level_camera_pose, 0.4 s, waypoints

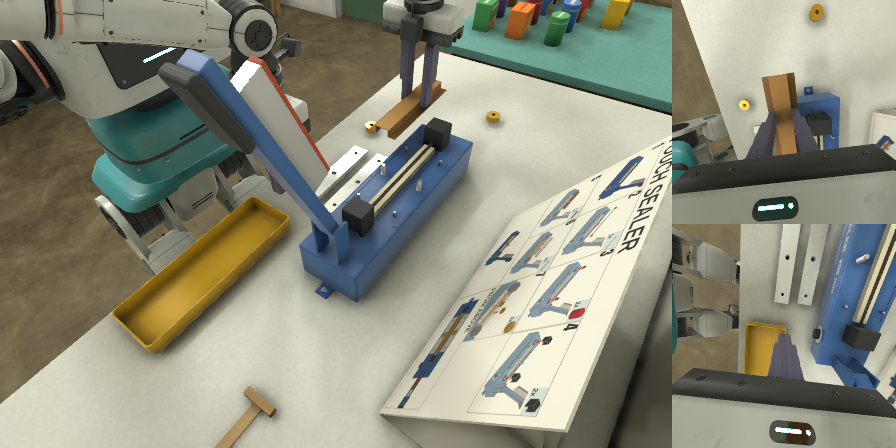R -123 476 512, 0 100 0, 79 0 -61, 0. L 124 456 718, 0 100 -1, 79 -1 -61, 29. Camera 1385, -5 75 66, 100 6 0
R469619378500600500579500439000 L531614429500600499579499439029

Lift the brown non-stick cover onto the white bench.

L534628448500600500580500439027
